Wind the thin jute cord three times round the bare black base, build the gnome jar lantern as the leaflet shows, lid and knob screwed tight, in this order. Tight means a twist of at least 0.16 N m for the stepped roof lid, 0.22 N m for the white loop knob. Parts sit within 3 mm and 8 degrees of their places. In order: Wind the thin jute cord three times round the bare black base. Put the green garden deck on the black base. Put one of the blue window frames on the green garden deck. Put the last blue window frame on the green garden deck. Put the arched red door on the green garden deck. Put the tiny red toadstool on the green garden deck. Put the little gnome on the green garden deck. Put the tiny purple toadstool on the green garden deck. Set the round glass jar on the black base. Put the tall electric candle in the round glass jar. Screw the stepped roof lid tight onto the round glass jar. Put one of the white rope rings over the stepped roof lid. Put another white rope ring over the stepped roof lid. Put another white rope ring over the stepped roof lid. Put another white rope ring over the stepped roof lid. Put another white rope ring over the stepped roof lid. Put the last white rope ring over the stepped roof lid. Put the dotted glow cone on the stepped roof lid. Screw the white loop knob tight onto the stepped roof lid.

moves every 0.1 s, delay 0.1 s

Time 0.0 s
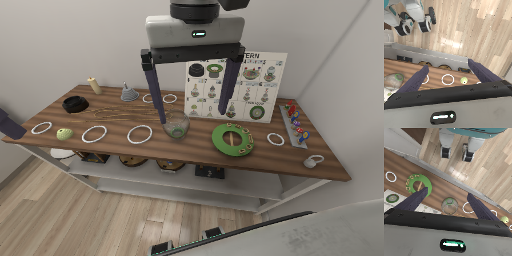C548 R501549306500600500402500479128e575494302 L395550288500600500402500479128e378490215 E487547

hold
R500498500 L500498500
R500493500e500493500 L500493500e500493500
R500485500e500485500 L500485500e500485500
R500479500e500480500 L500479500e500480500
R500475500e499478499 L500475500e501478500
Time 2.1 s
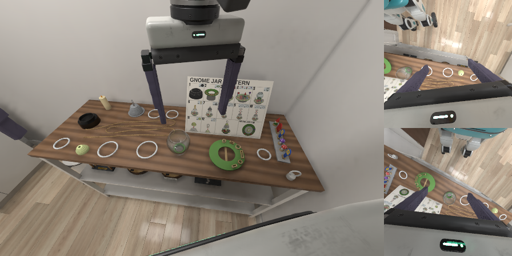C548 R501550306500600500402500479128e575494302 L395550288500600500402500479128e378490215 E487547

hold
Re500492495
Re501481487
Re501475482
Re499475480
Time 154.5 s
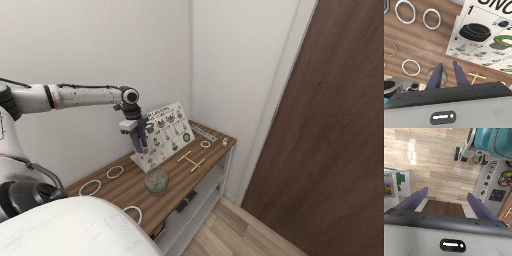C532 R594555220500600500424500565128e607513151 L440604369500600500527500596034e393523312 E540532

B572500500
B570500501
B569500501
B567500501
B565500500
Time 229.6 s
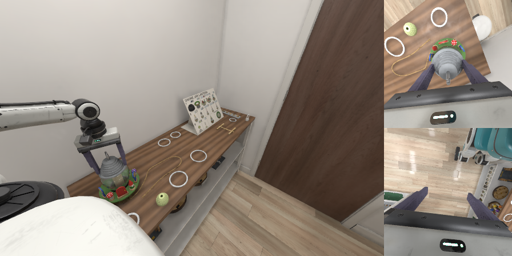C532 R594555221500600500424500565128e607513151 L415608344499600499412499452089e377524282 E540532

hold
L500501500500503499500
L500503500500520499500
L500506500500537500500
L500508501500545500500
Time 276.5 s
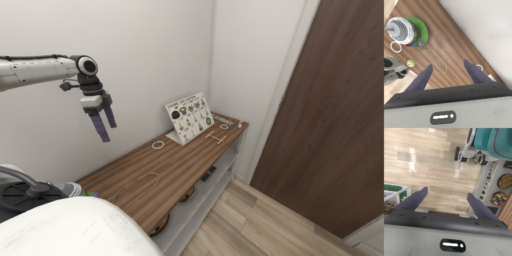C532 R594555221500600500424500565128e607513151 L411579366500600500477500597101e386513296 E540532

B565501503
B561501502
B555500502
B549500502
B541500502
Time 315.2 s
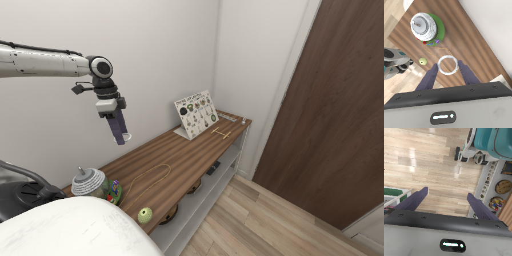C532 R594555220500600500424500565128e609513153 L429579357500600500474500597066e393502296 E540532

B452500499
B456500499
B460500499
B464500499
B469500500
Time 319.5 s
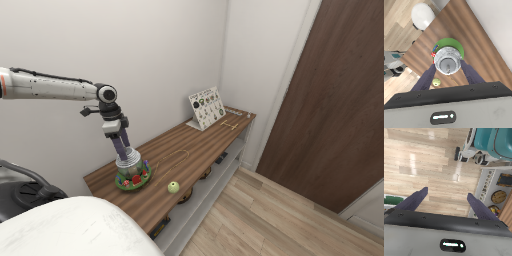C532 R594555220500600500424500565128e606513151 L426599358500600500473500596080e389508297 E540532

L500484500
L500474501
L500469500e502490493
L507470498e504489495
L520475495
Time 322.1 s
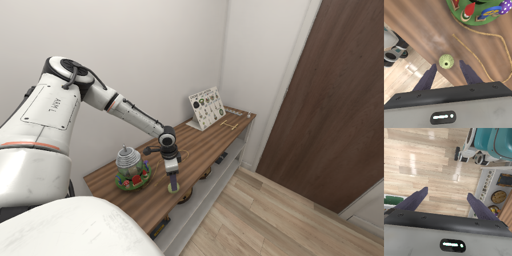C532 R594555221500600500424500565128e607513151 L477637346500600500473500596074e426517332 E540532

L500520499
L500511499
hold
hold
L500500500500500500460
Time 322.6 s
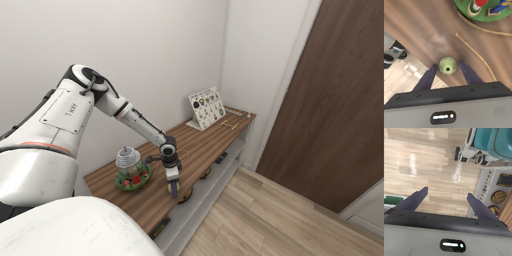C532 R594555220500600500424500565128e606513151 L478646344500600500473500596074e430520335 E540532

L500500500500500500460
L500500501500500500460
hold
L500500500500500500460
L500500499500500500490
L500500500500500500490
L500500500500500500490
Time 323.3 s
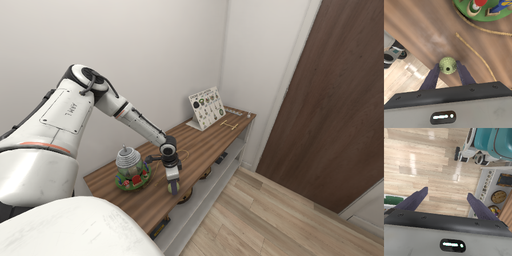C532 R594555220500600500424500565128e606513151 L478646344500600500473500596053e430520335 E540532

hold
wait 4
L498486501
L495470502
L486458503
L478454505
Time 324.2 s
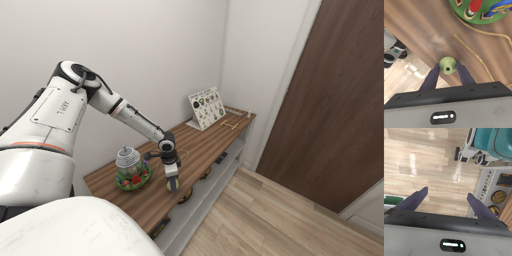C532 R594555220500600500424500565128e606513151 L477639345501600500473500596053e425518332 E540532

L475455506
L474458506
L474458505e473488474
L472455506e482476472
L470452507e485473470
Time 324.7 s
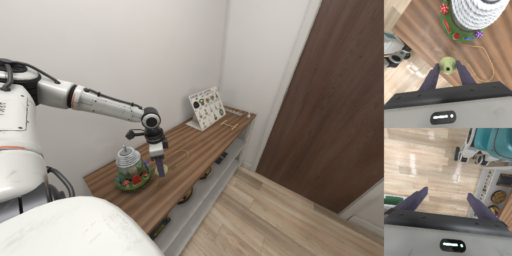C532 R594555220500600500424500565128e607513151 L464615348501600500473500596053e403514318 E540532

L467450508e486476468
L464449509e487478468
L461451510e489482469
L457457511e490487472
L450471513e490494476
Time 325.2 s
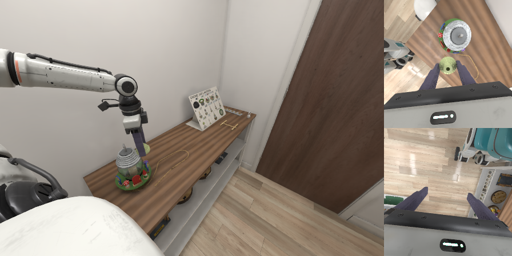C532 R594555221500600500424500565128e607513151 L446588353501600500473500596053e395502301 E540532

L450486513e491499483
L464502509e494502492
L481510505
L493507502
L498502501
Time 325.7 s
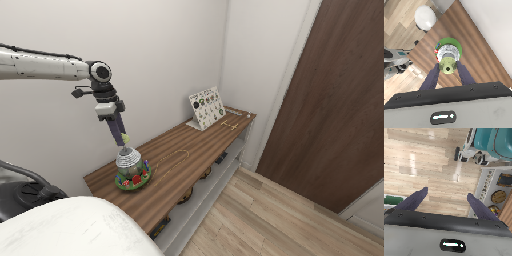C532 R594555220500600500424500565128e607513151 L426583358501600500473500596053e391502293 E540532

hold
L500500500
hold
hold
L501505500
L501511500
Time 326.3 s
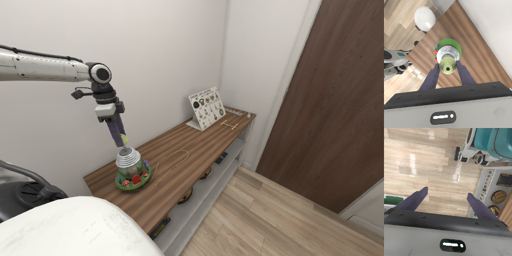C532 R594555220500600500424500565128e606513151 L426583358500600500473500596053e391502293 E540532

L500515500
L500515500
L500515500
L500514500
L500513500
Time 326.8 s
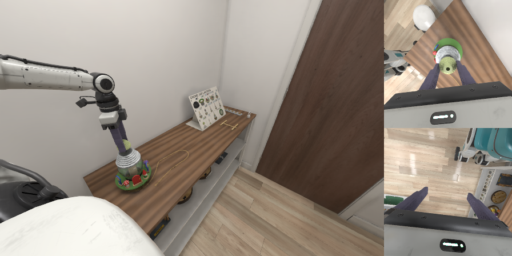C532 R594555220500600500424500565128e606513151 L426591358500600500473500596053e390504295 E540532

L500511500
L500509500
L500508500
L500505500
hold
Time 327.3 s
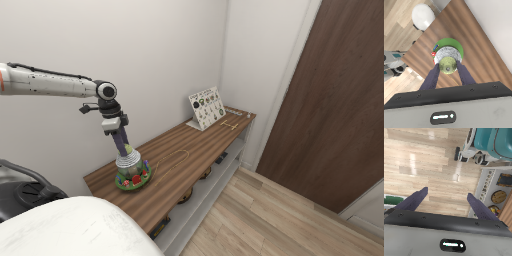C532 R594555220500600500424500565128e606513151 L426597358500600500473500596053e390506296 E540532

hold
hold
L500500500500500500516
hold
hold
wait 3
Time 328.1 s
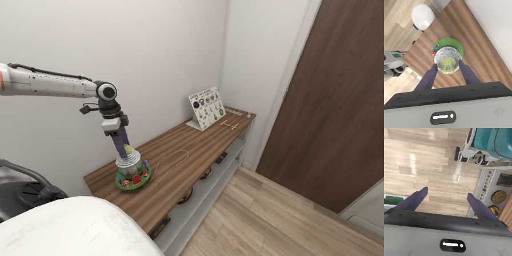C532 R594555220500600500424500565128e606513151 L426597358500600500473500596069e390506297 E540532

L500491500
L500476500
L503466500500499500497e503488492
L509465498
L524475496500497500500
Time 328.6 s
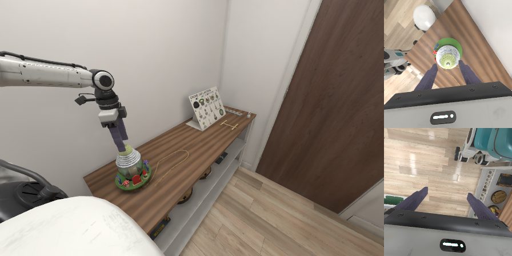C532 R594555221500600500424500565128e607513151 L427586358500600500472500596069e390503294 E540532

L544489494500494500491
L555506492499492500484e516496523
L554521492499491500500e519499528
L550533492500491499494e520504530
L546541493500492499500e522507531
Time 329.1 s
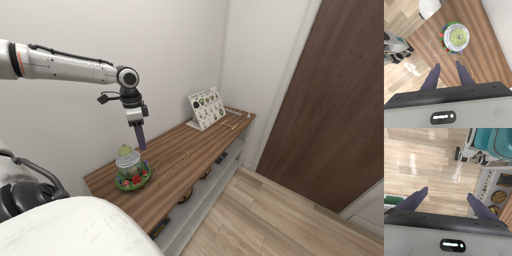C532 R594555221500600500424500565128e606513151 L451587354499600500460500592044e398500303 E540532

L543544494500492499494e528506532
L542545495501491498500e534505532
L542544494501491498494e540502530
L542544494500492499500
L537539495500493499500
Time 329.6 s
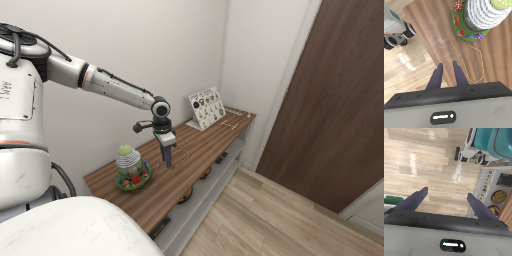C532 R594555221500600500424500565128e607513151 L475611350499600500446500584032e416502321 E540532

L529530496501494498500
L518519498
hold
L501501501500500499497
hold
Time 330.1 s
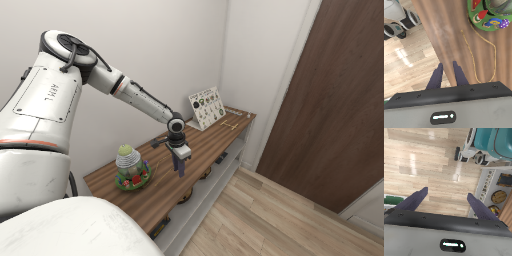C532 R594555220500600500424500565128e606513151 L485622348500600500440500580032e433505329 E540532

hold
hold
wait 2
B501500500
B505500500
B510500500
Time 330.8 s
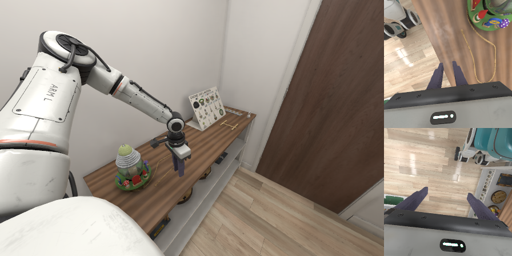C532 R594555221500600500424500565128e606513151 L485622349500600500440500580029e432505329 E540532

B515500500
L501501500 B519500500
B524500501
B529500501
B533500500
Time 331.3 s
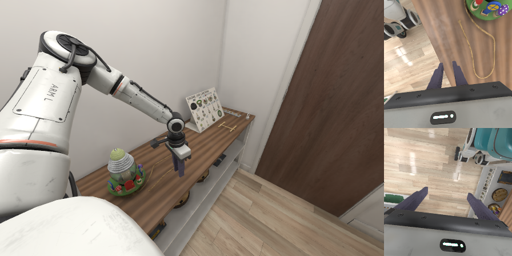C532 R594555221500600500424500565128e606513150 L485622349500600500440500580029e432505328 E540532

B537500500
B542500501
B546500501
B550500500
B553500500
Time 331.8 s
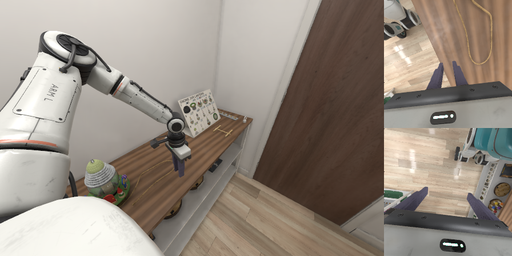C532 R594555220500600500424500565128e605513149 L485622348500600500440500580029e431505327 E540532

B556500501
B560500501
B563500501
B565500501
B567500501
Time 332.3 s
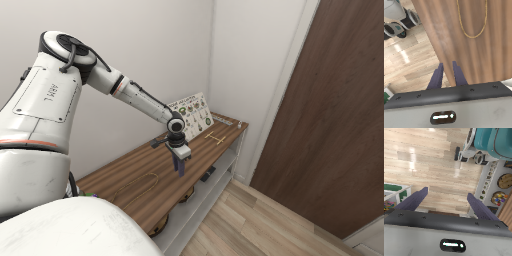C532 R594555220500600500424500565128e604513148 L485622348500600500440500580029e430505326 E540532

B569500501
B571500501
B572500501
B573500501
B574500501
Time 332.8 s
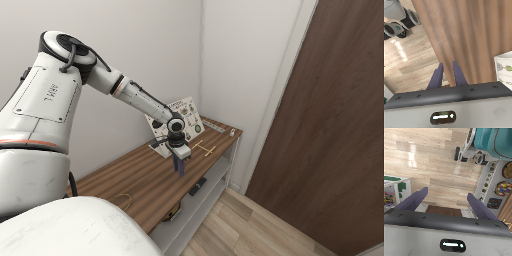C532 R594555220500600500424500565128e604513148 L485622348500600500440500580029e430505326 E540532

B574500501
B574500501
B574500500
B573500500
B572500501
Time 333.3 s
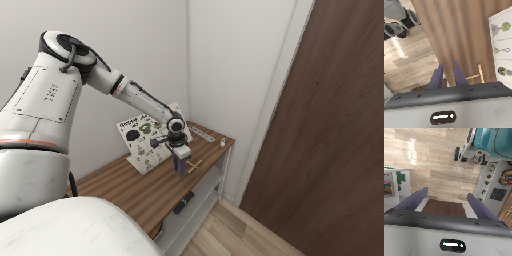C532 R594555220500600500424500565128e604513148 L485622348500600500440500580029e430505326 E540532

B571500501
B570500501
B568500501
B565500501
B562500501
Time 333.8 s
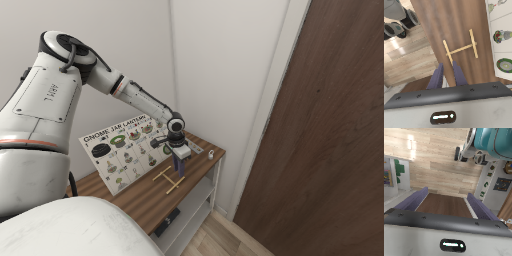C532 R594555220500600500424500565128e604513148 L485622348500600500440500580029e430505326 E540532

B560501501
B557500501
B553500500
B550500500
B546500501
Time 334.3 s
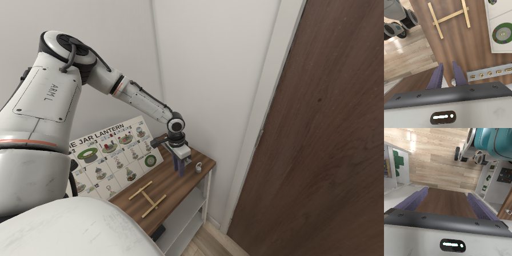C532 R594555220500600500424500565128e605513149 L485622348500600500440500580029e431505327 E540532

B542500501
B538500500
B534500500
B529500501
B524500501
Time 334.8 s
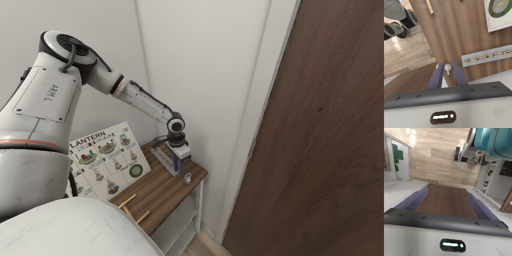C532 R594555220500600500424500565128e605513149 L485622348500600500440500580029e431505328 E540532

B519500500
B515500500
B510500500
B505500500
hold
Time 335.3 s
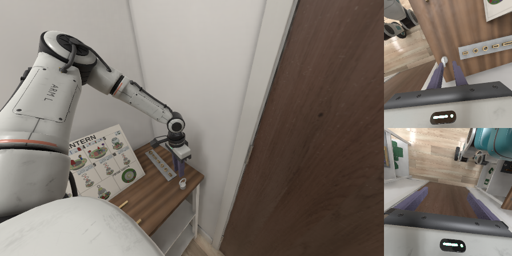C532 R594555220500600500424500565128e606513150 L485622348500600500440500580029e432505328 E540532

hold
hold
hold
L506503495
L510507491500499500500
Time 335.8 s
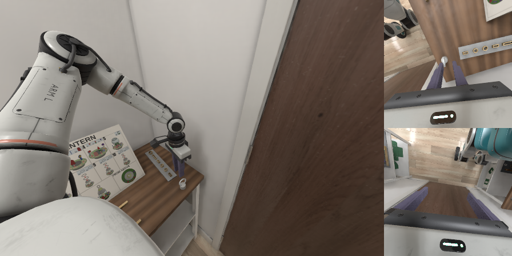C532 R594555220500600500424500565128e606513151 L486622348500600500440500580029e433505329 E540532

L508511492
L505513496e507509506
L501509499
hold
L500500500
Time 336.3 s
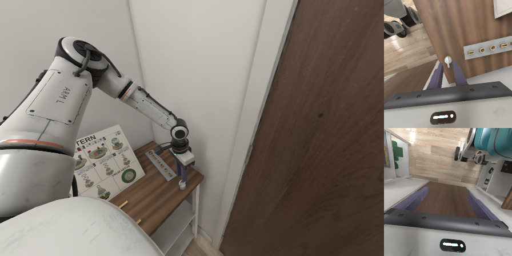C532 R594555220500600500424500565128e607513151 L489628346500600500440500580029e437507331 E540532

hold
hold
hold
L501510501500501500500
L502520501
L501522501500501500500
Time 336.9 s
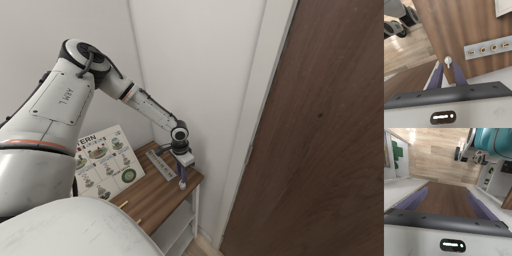C532 R594555221500600500424500565128e607513151 L489631346500600500440500580029e438508332 E540532

L500518501
L500515500
L500514500
L500509500
hold
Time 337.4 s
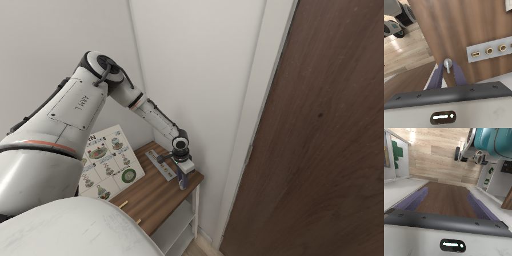C532 R594555220500600500424500565128e606513151 L489640346500600500441500581029e443513335 E540532

hold
L500500500500500500471
hold
hold
hold
hold
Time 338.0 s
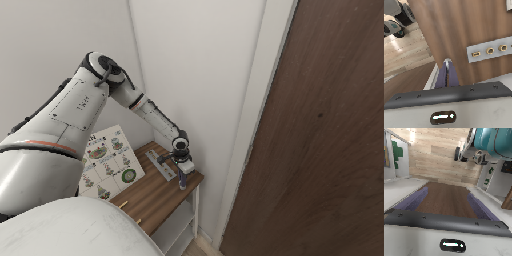C532 R594555220500600500424500565128e607513151 L489640346500600500441500581005e443514335 E540532

hold
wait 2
L497485500
L491470500500498500500
L477462500500495500500
L464460500500492501500
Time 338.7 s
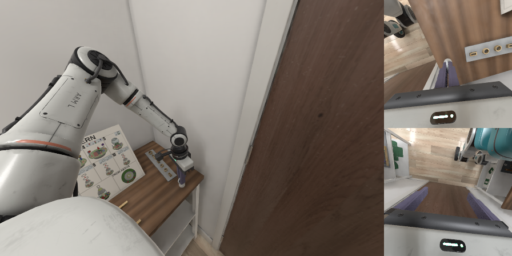C532 R594555220500600500424500565128e606513151 L487634346500600500440500580005e438510333 E540532

L457460500500490501500e448485472
L455462500499490501500e454482467
L454462499499490501500e464476462
L452461499499490502500e469476459
L451459499500489502500e471479455
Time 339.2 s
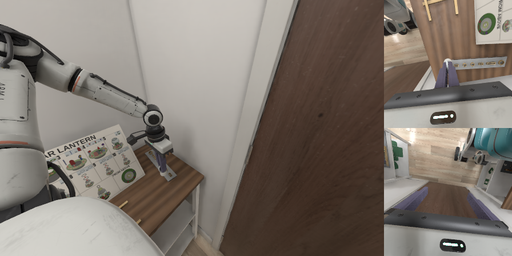C532 R594555220500600500424500565128e607513151 L466612346501600500427501568005e412500316 E540532

L450459500500489502500e473483453
L449458500499489501500e477487454
L448458500499489501500e483488456
L449458500499488502500e480499460
L450458500500488502500e477510465
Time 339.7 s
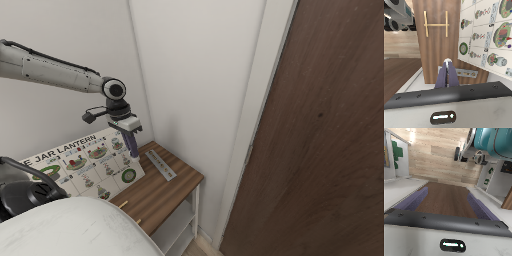C532 R594555220500600500424500565128e607513151 L439590346501600500415501553005e397492291 E540532

L457465500500491501500e480514474
L466473500499493501500e487511484
L479484500499495502500e493507493
hold
hold
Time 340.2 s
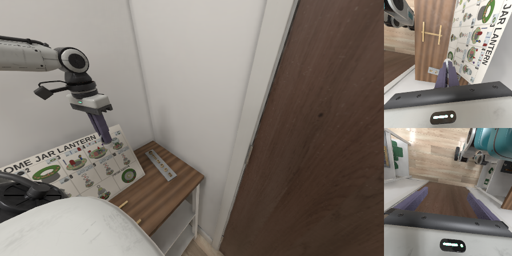C532 R594555220500600500424500565128e607513151 L420573346500600500408500539005e387498278 E540532

L500499500500500500500
hold
B498500500
B494500500
L499500500 B489500500
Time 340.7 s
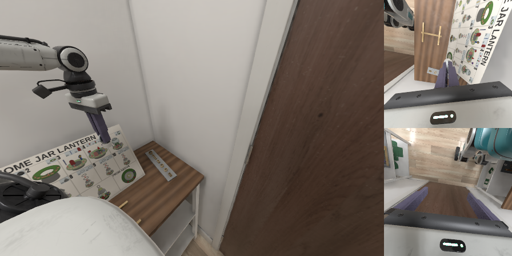C532 R594555220500600500424500565128e606513151 L419573346500600500408500538005e387498278 E540532

B484500500
B479500499
B474500499
B469500499
B464500499
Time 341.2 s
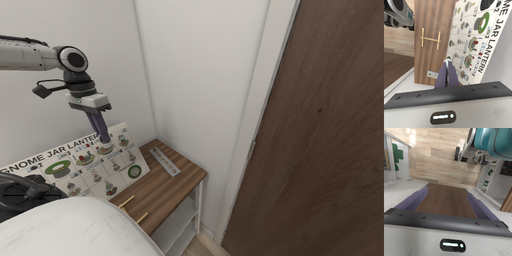C532 R594555220500600500424500565128e606513151 L419573346500600500408500538005e387498278 E540532

B460500499
B456500499
B452500499
B448500499
B444500499
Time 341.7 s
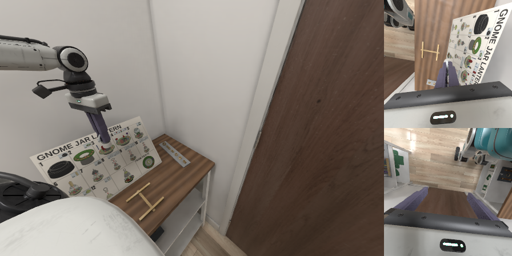C532 R594555220500600500424500565128e606513151 L419573346500600500408500538005e387498278 E540532

B441500499
B438500499
B436500499
B433500498
B431500498
